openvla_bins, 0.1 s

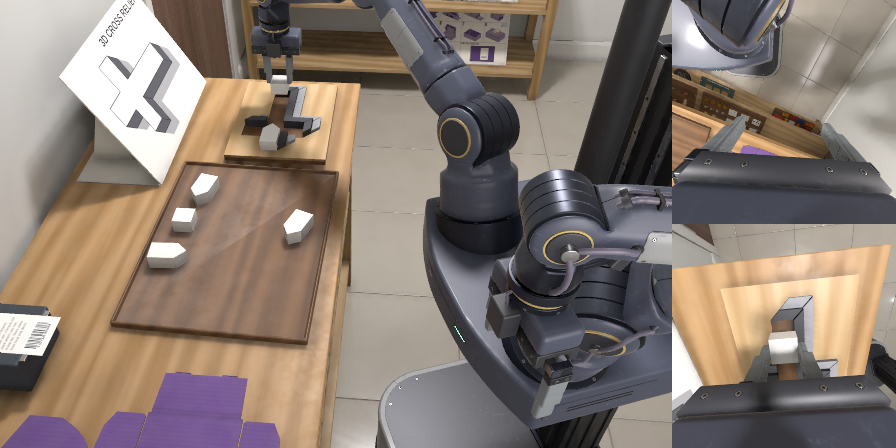R -136 -352 1588, 1 73 69, 100 6 -8, 38. L 206 156 750, 1 72 69, 26 66 -70, 110. Base. Camera 930, -1 -72 -69

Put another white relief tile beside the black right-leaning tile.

128 130 130 128 128 128 65 128 128 128 128 128 128 255 128 128 128
